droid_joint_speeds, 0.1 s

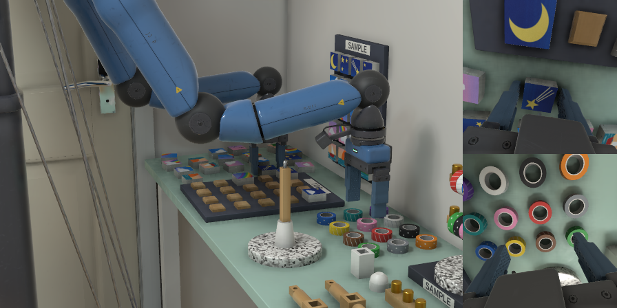R joints 17 23 82 0 -105 -17, 549 -362 77, 0 0 -100, 0 -100 0, 94. L joints -11 17 80 0 -97 -84, 534 125 15, 0 0 -100, -100 9 0, 56. Torso joints 709. Base. Camera -149 -1628 568, 31 91 -26, 95 -32 -1

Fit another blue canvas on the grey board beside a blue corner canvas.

[0.00, 0.00, 0.00, 0.00, 0.00, 0.00, 0.00, 0.00, 0.00, 0.00, 0.00, 0.00, 0.00, 0.83, 0.000, 0.000, 0.000, 0.00]
